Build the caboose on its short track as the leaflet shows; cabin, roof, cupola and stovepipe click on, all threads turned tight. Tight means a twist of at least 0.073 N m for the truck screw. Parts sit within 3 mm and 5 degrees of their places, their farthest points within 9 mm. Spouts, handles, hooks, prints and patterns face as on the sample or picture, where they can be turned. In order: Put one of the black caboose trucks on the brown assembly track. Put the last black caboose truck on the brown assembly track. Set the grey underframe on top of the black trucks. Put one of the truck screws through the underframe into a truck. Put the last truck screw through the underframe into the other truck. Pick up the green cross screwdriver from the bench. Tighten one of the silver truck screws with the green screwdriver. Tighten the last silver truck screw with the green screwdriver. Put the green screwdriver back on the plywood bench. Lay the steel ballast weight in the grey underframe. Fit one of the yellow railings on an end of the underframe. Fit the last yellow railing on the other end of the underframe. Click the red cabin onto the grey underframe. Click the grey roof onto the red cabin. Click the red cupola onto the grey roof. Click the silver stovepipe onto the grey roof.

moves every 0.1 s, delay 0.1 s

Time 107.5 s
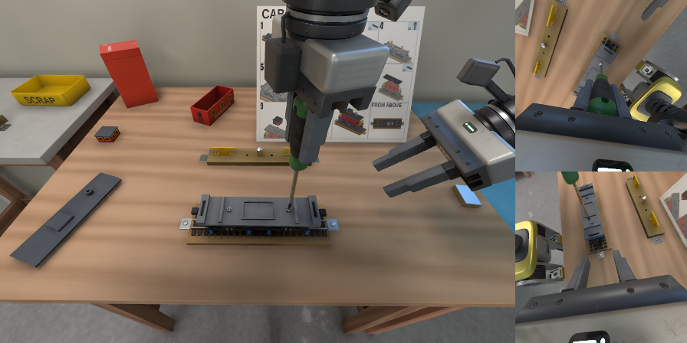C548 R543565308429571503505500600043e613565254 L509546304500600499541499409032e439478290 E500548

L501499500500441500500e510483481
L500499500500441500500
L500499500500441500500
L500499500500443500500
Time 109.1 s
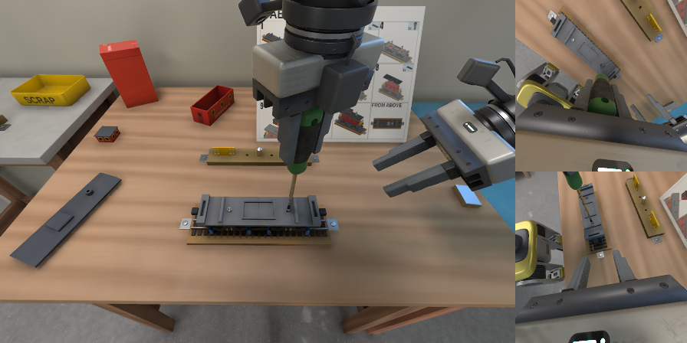C548 R543565308429571504505500600043e613565254 L509549305500600500588500547032e449466275 E500548

L499504500500541500500
L499504500499554500500
L499504500499560500500
L499504499499561500500e488517521
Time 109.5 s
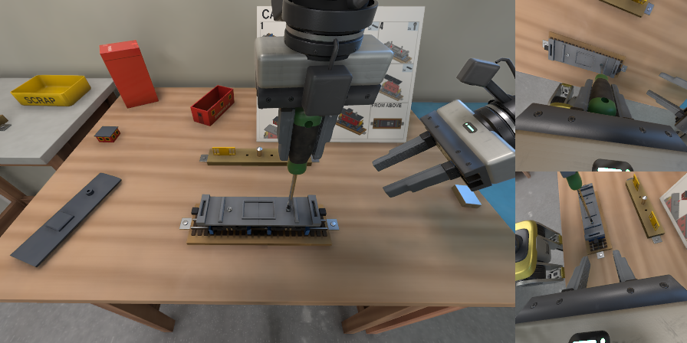C548 R543565308429571504505500600043e613565254 L509549305500600500600500495032e445470281 E500548

L499504499499561500500e490517519
L499504499499561500500e490519519
L499504499499561500500e491521520
L499504500498562500500e492521519
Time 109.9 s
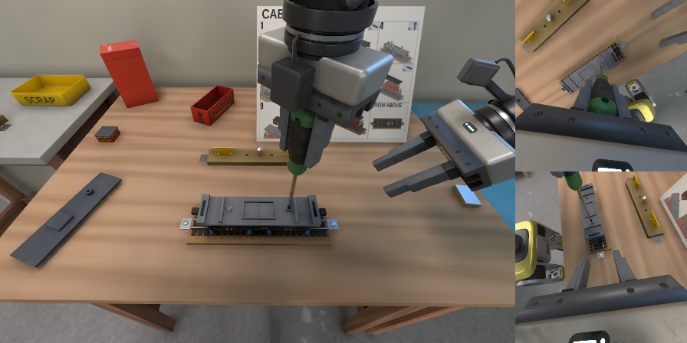C548 R543565308429571504505500600043e613565254 L509549305500600501559501419032e440476289 E500548

L499504500498562500500e494521517
L500504499498561500500e495521516
L500504499499561500500e496521515
L499504499499561500500e496520514
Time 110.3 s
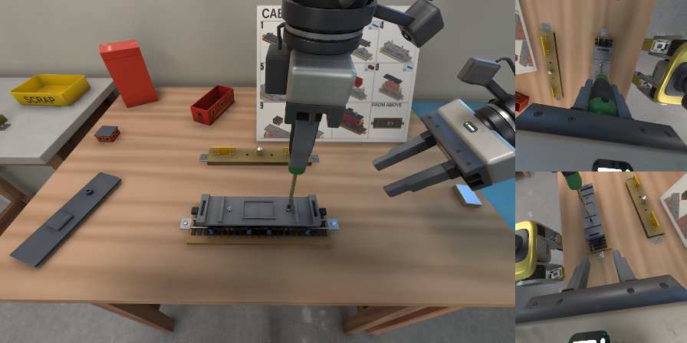C548 R543565308429571504505500600043e613565254 L509549305500600501464501407032e437486297 E500548

L499504499498561501500e497520513
L499504499498561501500e499520512
L499504499498561501500e500520511
L499504499498561501500e500519510
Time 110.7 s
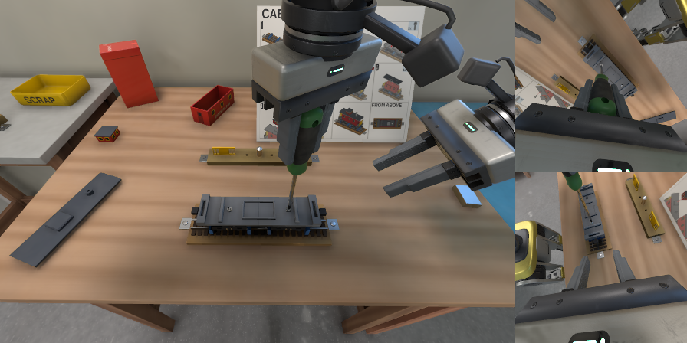C548 R543565308429571504505500600043e613565254 L509549305500600502409501458032e436491300 E500548

L499504499499561501500e501519510
L499504499499562502500e501518509
L499504500499562502500e502517508
L499504500499559502500e502517507
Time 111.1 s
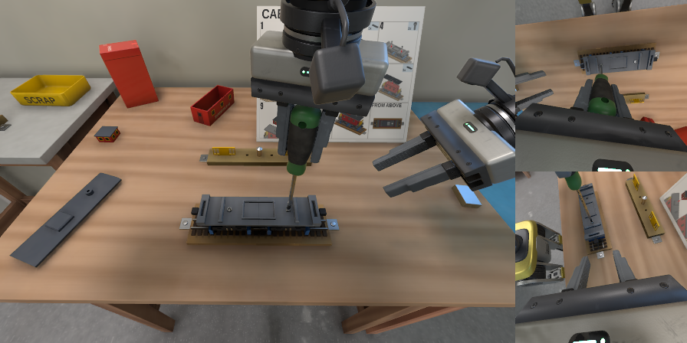C548 R543565308429571504505500600043e613565254 L509549305501600502416500554032e436500305 E500548

L499504500499548502500e502513505
L499503500499535501500e502509503
L499503500499516501500
L499501500500500501500
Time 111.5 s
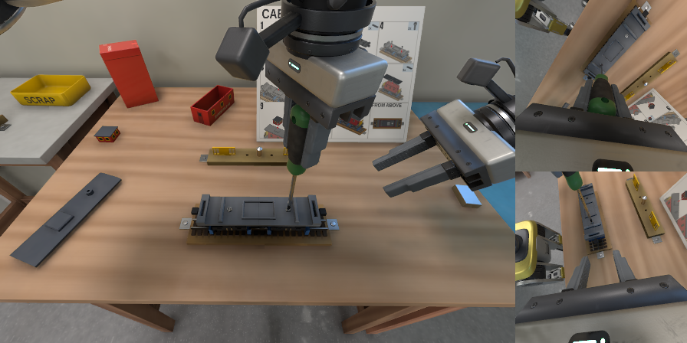C548 R543565308429571504505500600043e613565254 L509549305501600501460500591032e437503306 E500548

L499498499500495501500
L499495500500495501500
L499494500500489501500
L499496500500479501500
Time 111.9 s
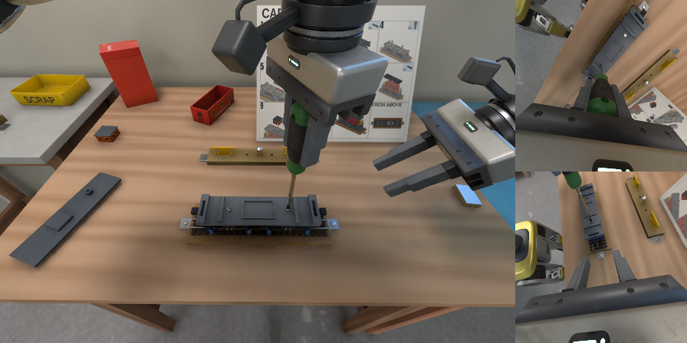C548 R543565308429571504505500600043e613565254 L509548305501600501457500590032e437502306 E500548

L500498500500463500500
L500499500500449499500e498487495
L499499500500443500500
L499499500500441500500
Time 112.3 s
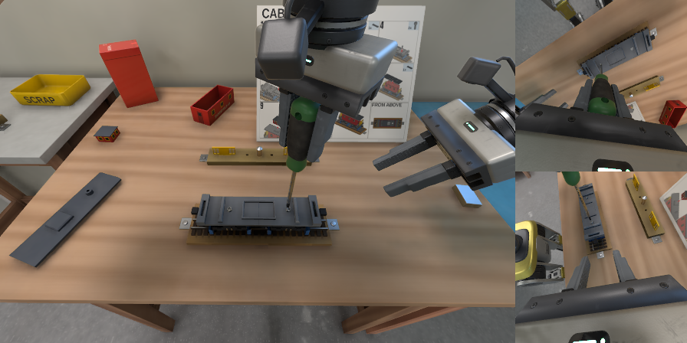C548 R543565308429571503505500600043e613565254 L509547305500600501419499558032e437499304 E500548

L500499500500441500500e499484491
L500499499500441499500
L500499499500441499500
L500499499500441500500e501482490
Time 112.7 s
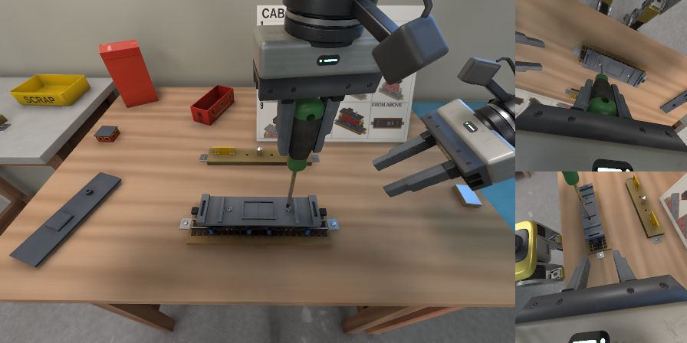C548 R543565308429571504505500600043e613565254 L508546305499600500403500476032e437492301 E500548

L500499500500441500500
L500499500500440500500
L500499499500440500500e503482487
L500498500500441500500
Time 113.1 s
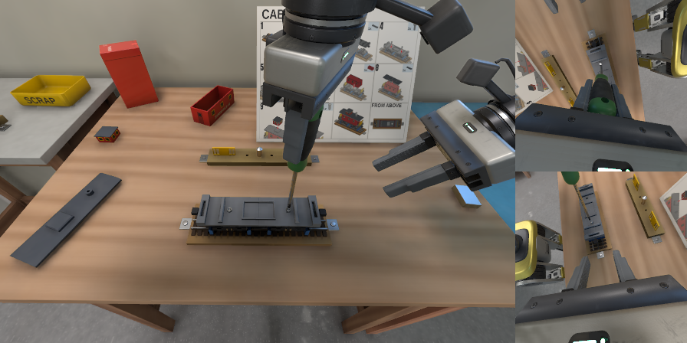C548 R543565308429571504505500600043e613565254 L508546305500600500456500410032e437485297 E500548

L501499499500441500500
L501499500500441500500e507482483
L501499500500441500500
L501498500500441500500
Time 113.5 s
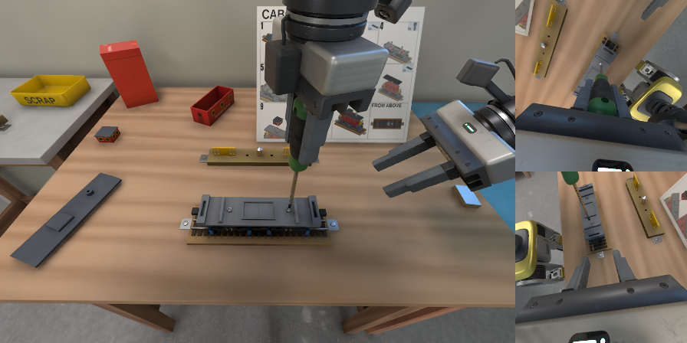C548 R543565308429571504505500600043e613565254 L509546305500600499541499409032e439477290 E500548

L500499500500441500500
L500499500500441500500e512482478
L500499500500441500500
L500499500500443500500
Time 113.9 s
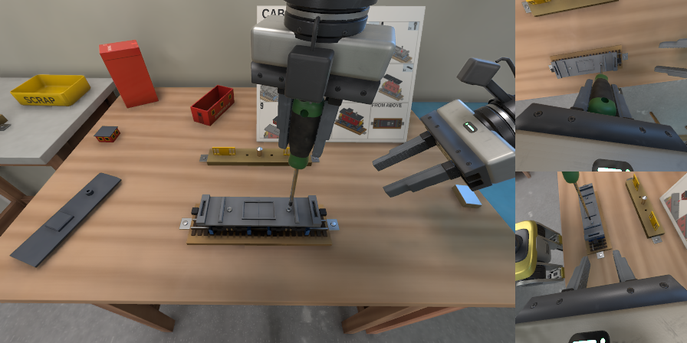C548 R543565308429571503505500600043e613565254 L509546305501600499599499483032e445468279 E500548

L500499500500453501500
L500499501500466501500
L501499501500482500500e502498496
L500500500
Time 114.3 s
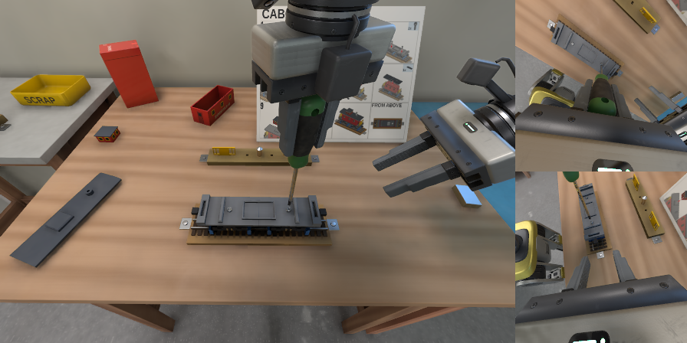C548 R543565308429571504505500600043e613565254 L509545305500600500592500540032e448465275 E500548

L499500500500499500500
hold
hold
L500504499500499500500
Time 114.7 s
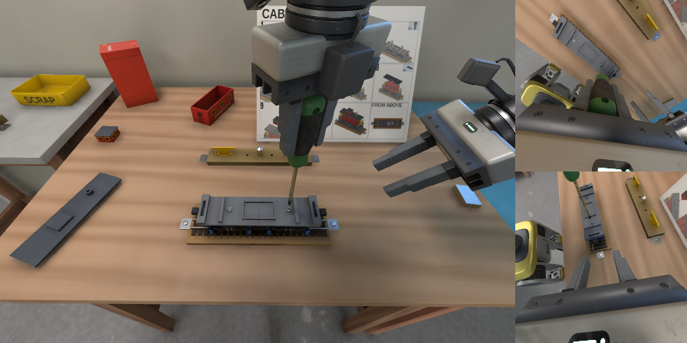C548 R543565308429571504505500600043e613565254 L509545305500600500589500545032e448466275 E500548

L500509499500497500500
L501510500500497500500
L501509500500501500500
L500505500500512500500
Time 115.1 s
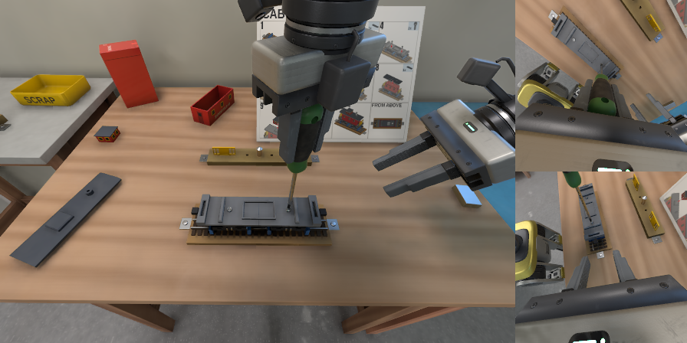C548 R543565308429571504505500600043e613565254 L509548305500600500588500548032e449466275 E500548

L499503499500525500500
L499503500500542500500
L500503500499554500500
L499503500499560500500
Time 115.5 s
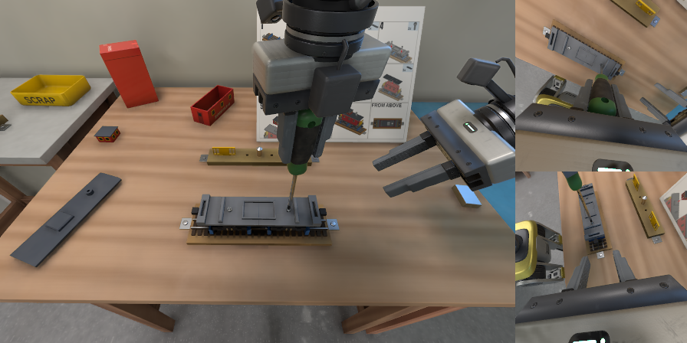C548 R543565308429571504505500600043e613565254 L509549305500600501599500515032e446468279 E500548

L499504499499561500500e487517521
L499503499499561500500e489517519
L499503499499561500500
L499503499499561500500
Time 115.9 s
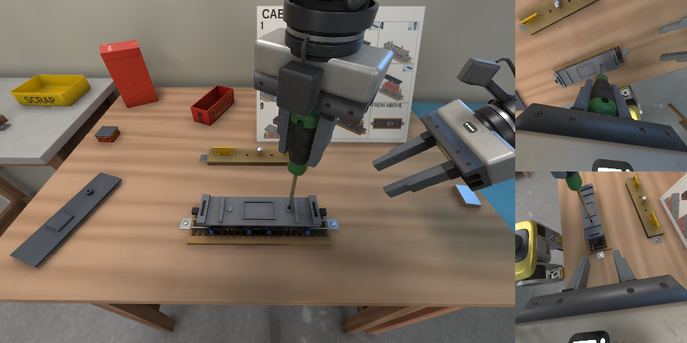C548 R543565308429571504505500600043e613565254 L509549305500600501567501426032e440477290 E500548

L499503500498561500500
L499503500498561500500e494520516
L499503500498561500500
L499503499499561500500
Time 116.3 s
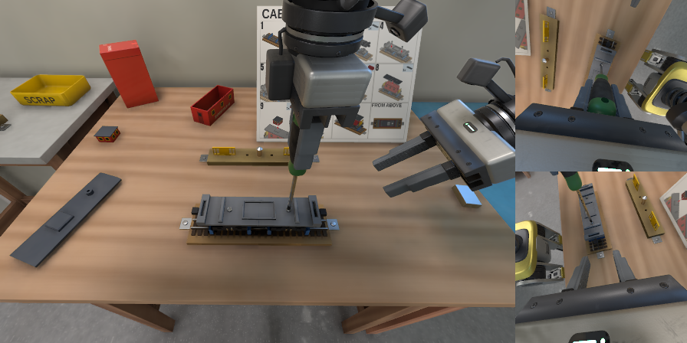C548 R543565308429571504505500600043e613565254 L509549305500600501497501400032e438483295 E500548

L499503499499561501500e497519513
L500503499499561501500
L500503500498561501500
L499503500498561501500e499518510
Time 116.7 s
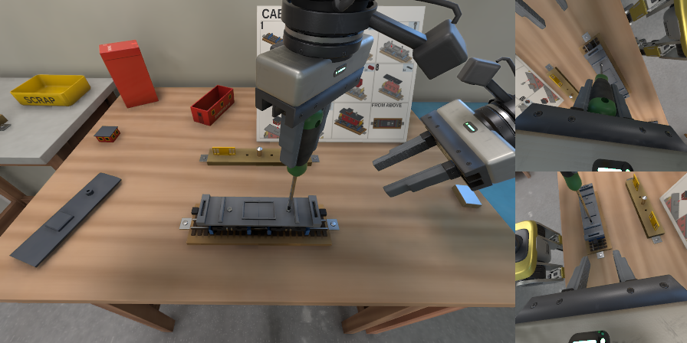C548 R543565308429571504505500600043e613565254 L509549305500600502414501448032e437492301 E500548

L499503500499561501500
L499503499499561501500
L499503500499561501500e501517508
L499503501499561501500
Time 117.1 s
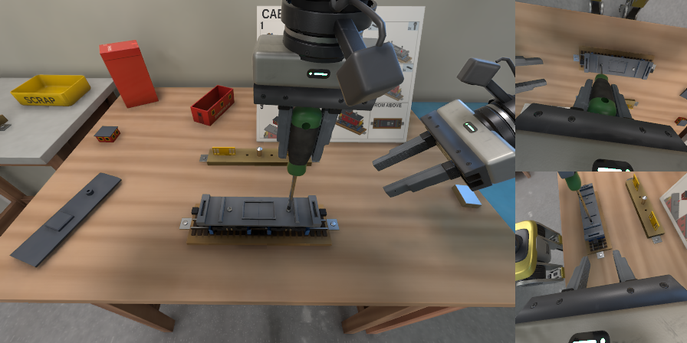C548 R543565308429571504505500600043e613565254 L509549305501600501406500534032e436499304 E500548

L499503500500559501500
L499503500500549501500
L499503500500535501500
L499502501500515501500
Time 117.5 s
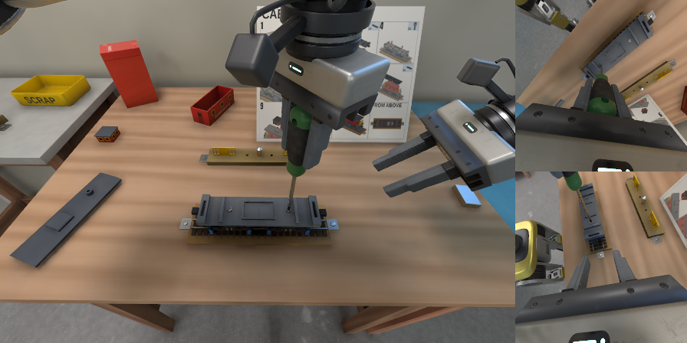C548 R543565308429571504505500600043e613565254 L509549305501600501455500589032e437504306 E500548

L499501501500500501500e501497499
L499498501500495501500e501494498
L499495500500495501500
L499494500500489501500
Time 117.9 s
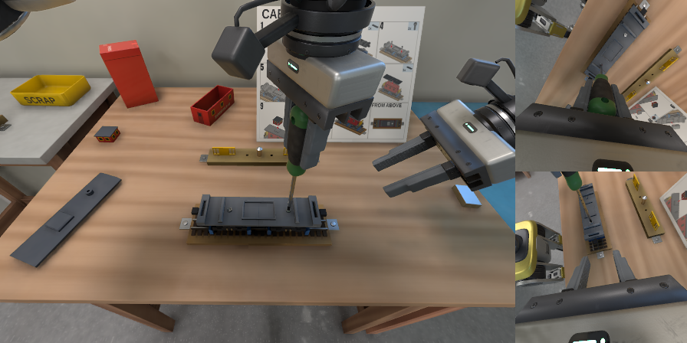C548 R543565308429571504505500600043e613565254 L509549305501600500459500591032e437503306 E500548

L500496500500479501500
L500498500500463500500
L500499500500449500500
L499499500500443500500e498484493
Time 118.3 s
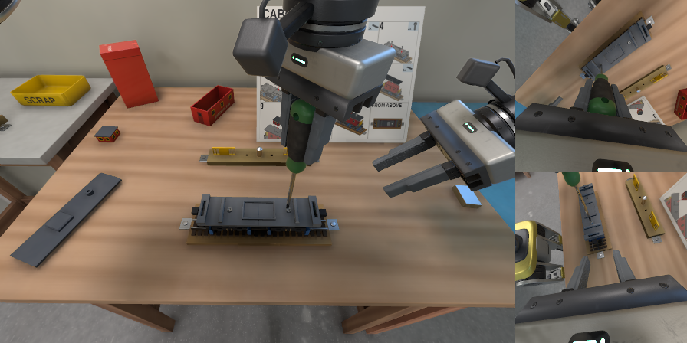C548 R543565308429571504505500600043e613565254 L509547305500600500432500573032e437501305 E500548

L500499500500441500500
L499498500500441500500
L499499499500441500500e499484491
L500499499500441500500
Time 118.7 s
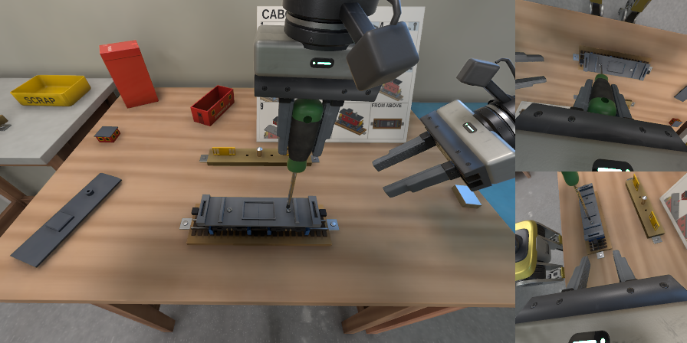C548 R543565308429571504505500600043e613565254 L508547305499600500400499497032e437494302 E500548

L500499499500441500500
L500499500500441500500e501482489
L500499500501441500500
L501499499501441500500
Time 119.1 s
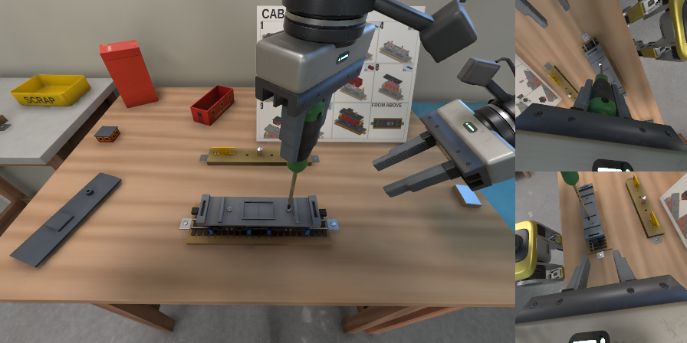C548 R543565308429571503505500600043e613565254 L508547305499600499438499422032e437487298 E500548

L501499499500441500500
L500499500500441500500e505482484
L500499500500441500500
L500498500500440500500
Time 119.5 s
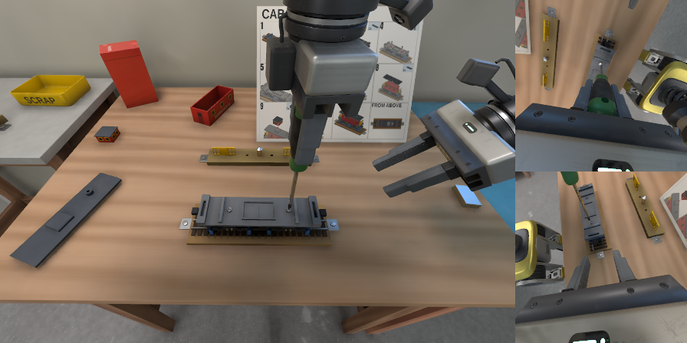C548 R543565308429571504505500600043e613565254 L509546304500600499519499402032e439480292 E500548

L501498500500440500500e508481482
L501499500500441500500
L501499500500441500500
L500499500500441500500e513484478
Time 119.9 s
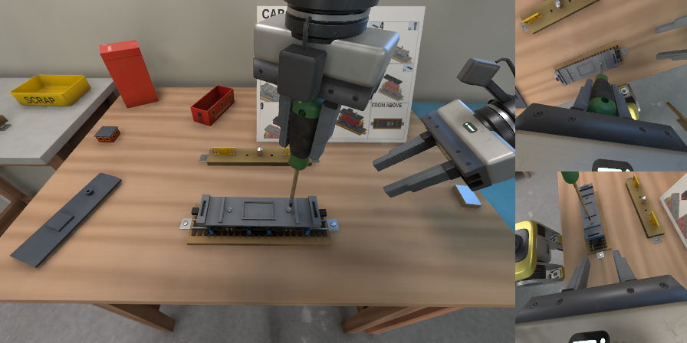C548 R543565308429571504505500600043e613565254 L509546304500600499588499452032e442472285 E500548

L500499501500443500500
L500499500500453500500
L500499500500466500500
L500499500500482501500
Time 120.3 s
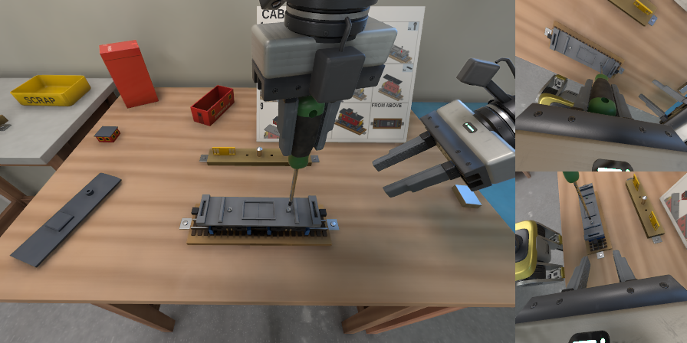C548 R543565308429571504505500600043e613565254 L509545305501600500595499530032e447466276 E500548

hold
L500500501500499500500
hold
hold
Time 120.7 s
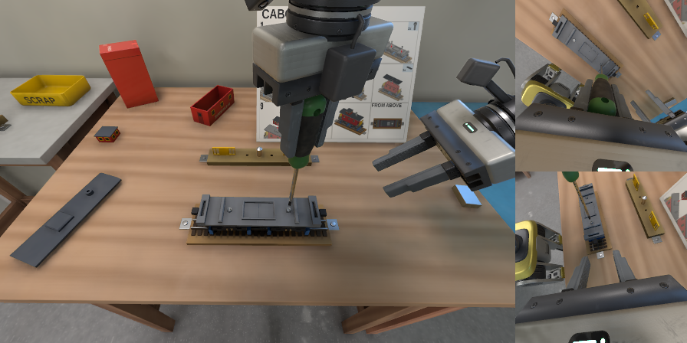C548 R543565308429571504505500600043e613565254 L509545305501600500589500545032e448465274 E500548

L500505500500498500500
L500509500500497500500e500503504
L500510499500498500500e499504507
L500508499500501500500e497505508
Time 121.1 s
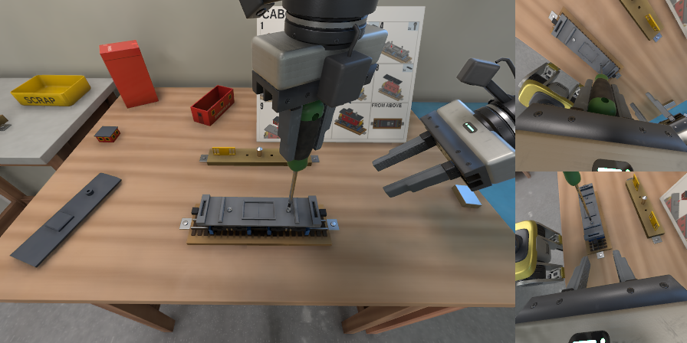C548 R543565308429571504505500600043e613565254 L509547305501600500588500548032e448466275 E500548

L500506500500512500500
L500504500500525500500
L500504500500541500500
L499504500500554499500
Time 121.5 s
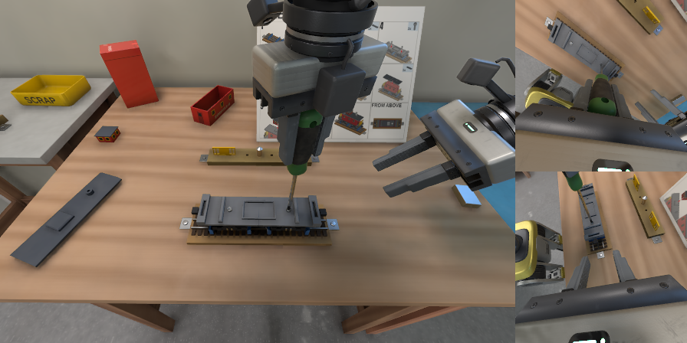C548 R543565308429571504505500600043e613565254 L509549305500600500595500532032e447468279 E500548

L499504500500560499500
L499504500499561500500e489518521
L500504500499561500500e491518519
L500504500499561500500e491519518
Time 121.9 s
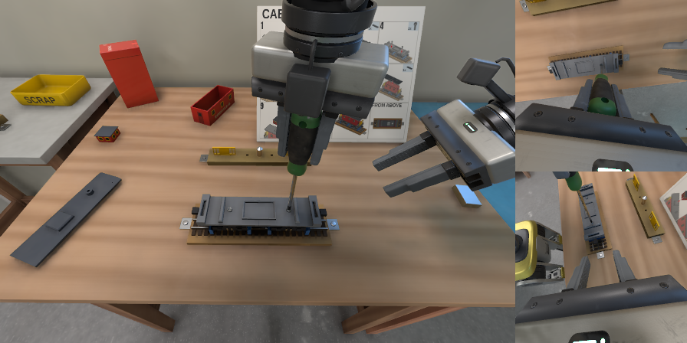C548 R543565308429571504505500600043e613565254 L509549305500600500588500452032e441475287 E500548

L499504500499561500500e492520518
L499504500499561500500e492520517
L499504499499561500500e494520516
L499504500499562500500e495520515
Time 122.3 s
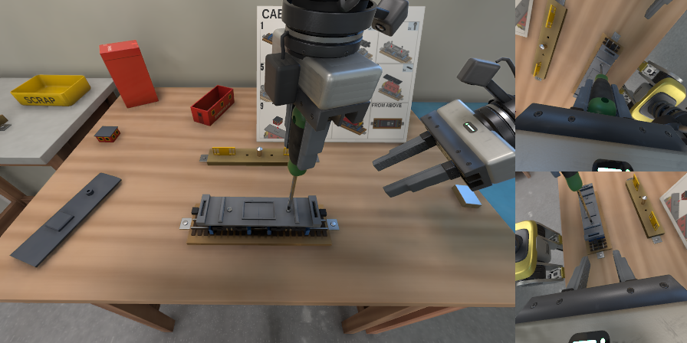C548 R543565308429571504505500600043e613565254 L509549305500600501519501402032e438482294 E500548

L499504500499562500500e496520514
L499504500499561500500e497520513
L500504500499561501500e499519511
L500504500499561501500
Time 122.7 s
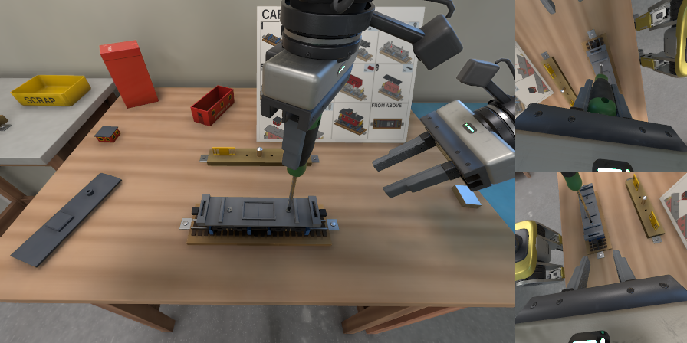C548 R543565308429571504505500600043e613565254 L508549305500600501428501431032e436491300 E500548

L500504500499561501500
L499504500499561501500e500513507
L499504500499561501500e500510505
L499504500500561501500e500513506
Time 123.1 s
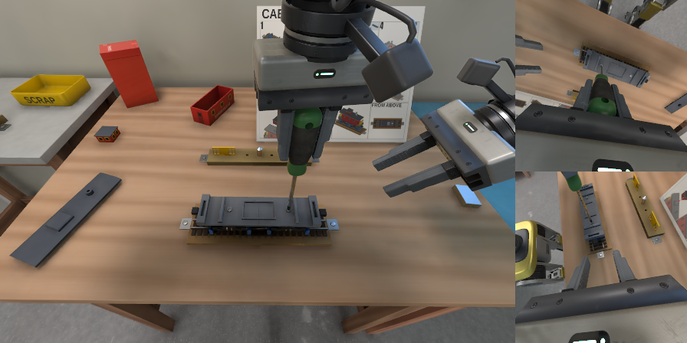C548 R543565308429571504505500600043e613565254 L509549305501600501400501501032e436496303 E500548

L499504500500561501500e501516507
L499504500500559501500e502515506
L500504500500549501500
L500504500500535501500
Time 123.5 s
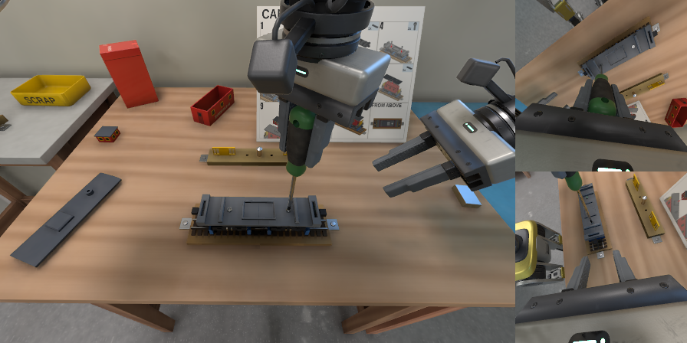C548 R543565308429571504505500600043e613565254 L509549305502600501444500583032e436502306 E500548

L499503500500516501500
L499501500500500501500
L499498500500495501500
L499495500500496501500
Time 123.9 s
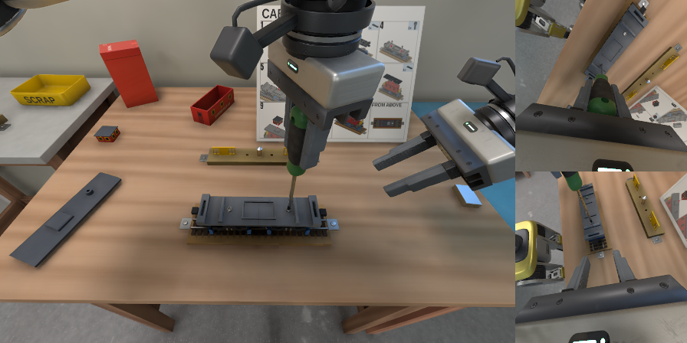C548 R543565308429571504505500600043e613565254 L509549305501600501460500592032e437503306 E500548

L499494500500490501500
L500497500500479500500
L500499500500462500500
L499499500500449500500e499485494
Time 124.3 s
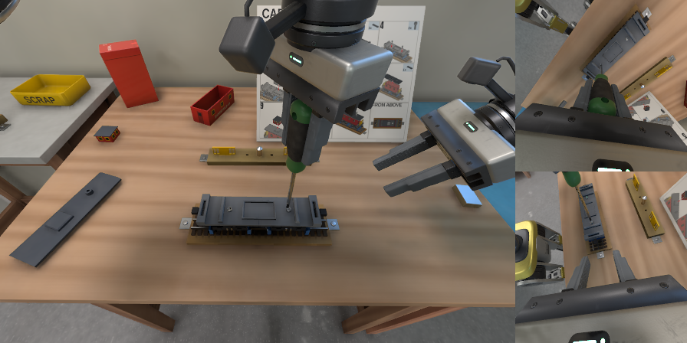C548 R543565308429571504505500600043e613565254 L509547305500600501439499579032e437500305 E500548

L500498500500443500500
L500498500499441500500
L500499500500441499500
L499499500500441499500
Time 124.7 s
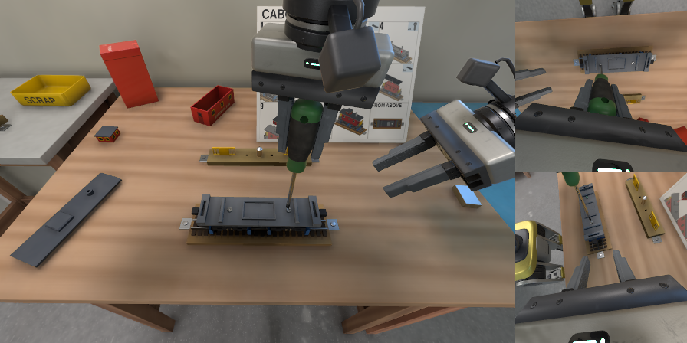C548 R543565308429571504505500600043e613565254 L509547305499600500402499519032e437496303 E500548

L499499499500441500500
L500499499500441500500
L500499499500441500500
L500499499500441500500e502482488
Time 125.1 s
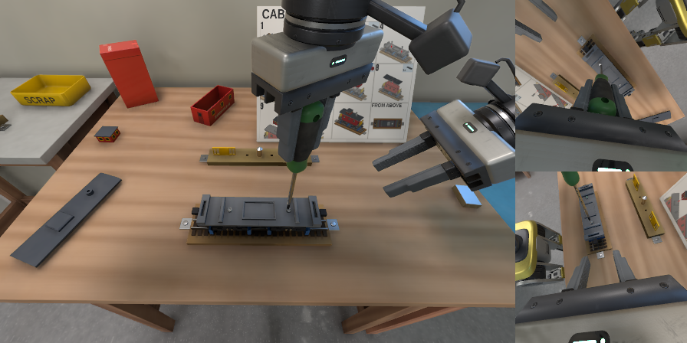C548 R543565308429571504505500600043e613565254 L508547305500600500429500429032e437488299 E500548

L500499500500441500500
L501499500500440500500
L501499499500440500500e504482486
L500499499500441500500
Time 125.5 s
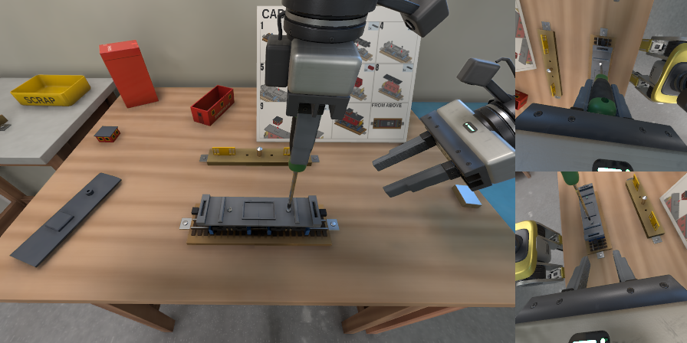C548 R543565308429571503505500600043e613565254 L509546304500600500509500400032e438481293 E500548

L500499500500441500500
L501499500500441500500e507482482
L501499500500441500500
L501498500500441500500
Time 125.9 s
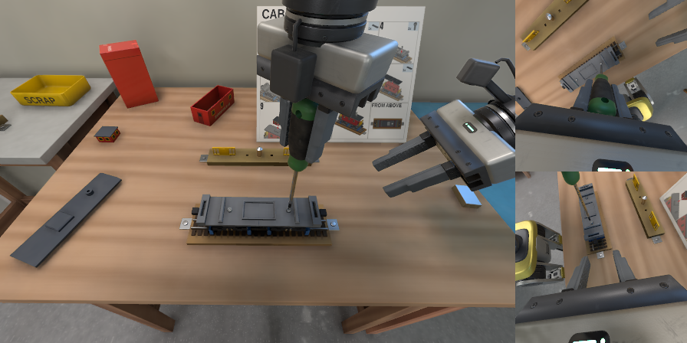C548 R543565308429571503505500600043e613565254 L509546304500600499575500434032e440475288 E500548

L500499500500441500500e511483478
L500499501500443500500
L500499500500453500500
L501499500500466500500
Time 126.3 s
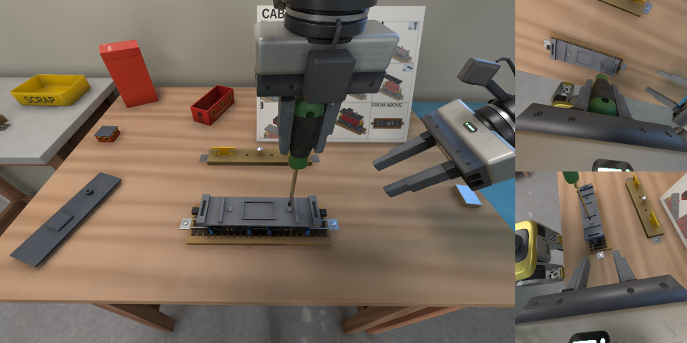C548 R543565308429571504505500600043e613565254 L509546305501600499599499515032e445468279 E500548

L500499500500482500500
hold
L500500500500499500500
L500500500
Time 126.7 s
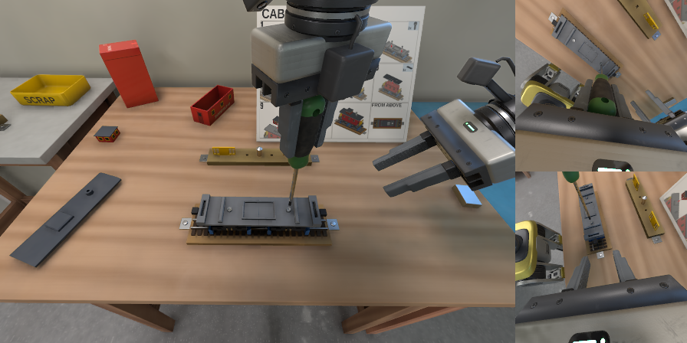C548 R543565308429571504505500600043e613565254 L509545305501600500589499545032e447466276 E500548

hold
L500500500
L500504500500498500500
L500509500500497500500
L500510500500498500500
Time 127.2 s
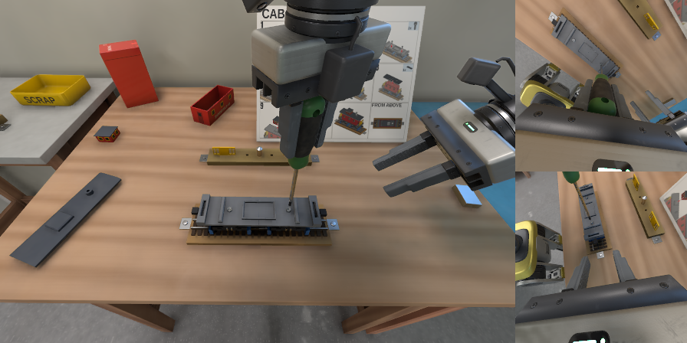C548 R543565308429571504505500600043e613565254 L509546305501600500589499546032e447466276 E500548

L500509500500501500500
L499506500500512500500
L500503500500525500500
L500504500500542500500
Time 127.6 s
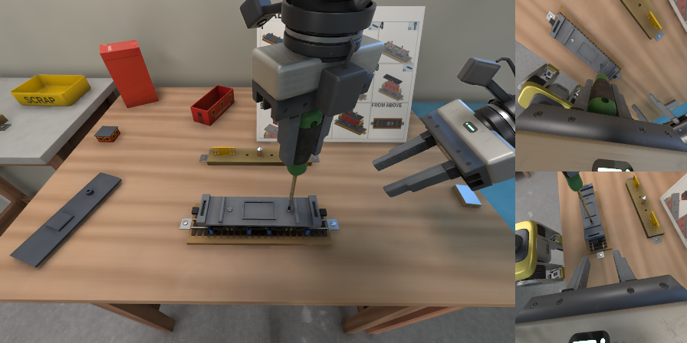C548 R543565308429571504505500600043e613565254 L509549305501600500591499542032e447467277 E500548

L499504500500554500500
L499504500500560500500e488515520
L499504500500561500500
L499504500500561500500
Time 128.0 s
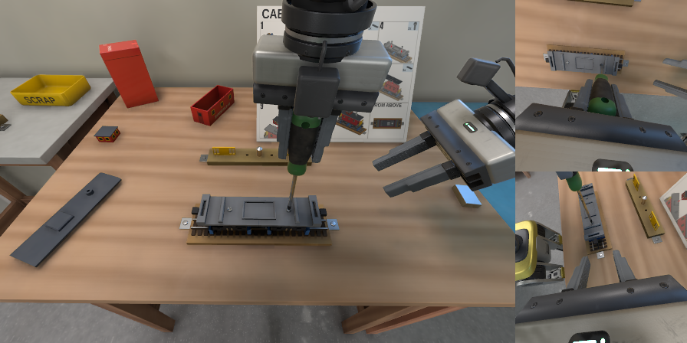C548 R543565308429571504505500600043e613565254 L509549305500600500596500472032e443472285 E500548

L499504500499561500500
L499504500499561500500e492520518
L499504500499561500500e494519516
L499504499499561500500e495520516
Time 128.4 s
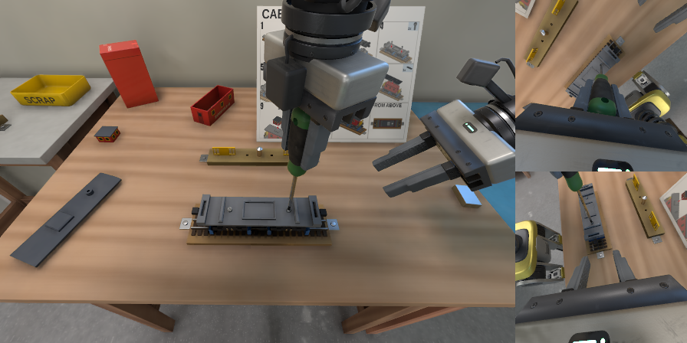C548 R543565308429571504505500600043e613565254 L509549305500600501540501408032e439480292 E500548

L499504499499561501500e495520515
L499504499499561501500e497520514
L499504500498561501500e497520513
L499504500498561501500e498520512
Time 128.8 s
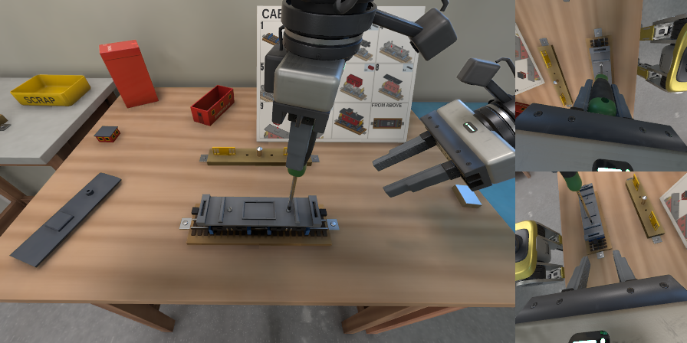C548 R543565308429571504505500600043e613565254 L509549305500600502454502411032e437487298 E500548

L499504500499561501500e499519511
L499504499499561501500e500519511
L499504500499561502500e500518510
L499504500499562502500e501518509
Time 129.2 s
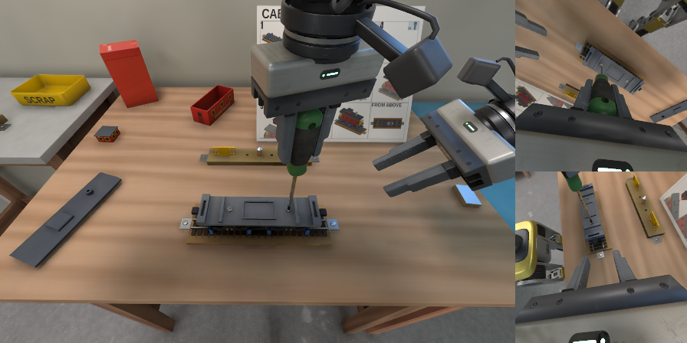C548 R543565308429571504505500600043e613565254 L509549305501600502402501479032e436494302 E500548

L499504500499561502500e501518508
L499504500499561502500e501517507
L499504500499559502500e502515506
L499504500500549501500e502513505
